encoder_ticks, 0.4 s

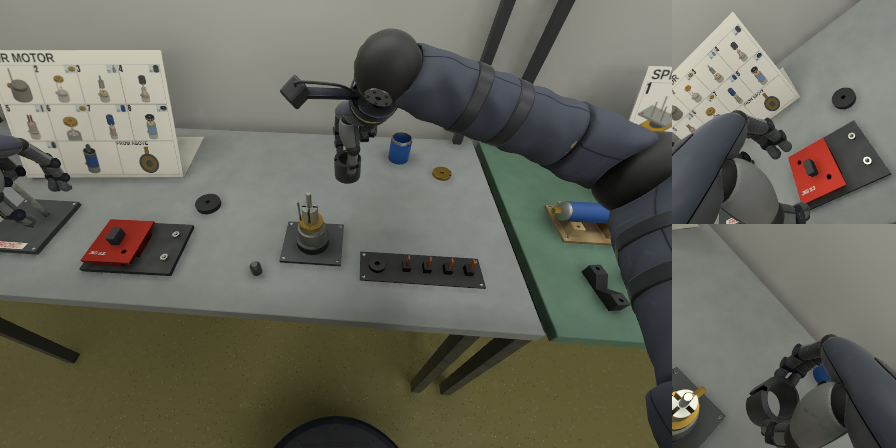R joints 87 25 -74 103 57 -89 64, 559 -24 200, 0 0 -100, 99 17 0, 42, tips 15 18 124, 24 76 126, 6 76 125, -10 41 57, -22 41 52. L joints 77 97 -60 120 85 -70 26, 435 431 222, 0 -1 -100, -100 0 0, 56, tips 15 -11 124, 24 -82 126, 7 -82 125, -10 -41 66, -21 -39 59. Torso joints 672. Base. Head 0 50. Camera 127 -1 529, 64 0 -76, 0 -100 0
3043,2330,1206,3223,2697,1031,2776,42,15,18,124,24,76,126,6,76,125,-10,41,57,-22,41,52,2921,3151,1371,3414,3015,1247,2343,56,15,-11,124,24,-82,126,7,-82,125,-10,-41,66,-21,-39,59,672,0,0,2048,2045,2615

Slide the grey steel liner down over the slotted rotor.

3068,2171,1141,3208,2662,896,3057,27,16,35,122,22,67,124,6,68,124,-10,42,57,-22,42,51,2916,3155,1363,3419,3008,1259,2347,56,15,-11,124,24,-82,126,7,-82,125,-10,-41,66,-21,-39,59,678,0,0,2048,2046,2616
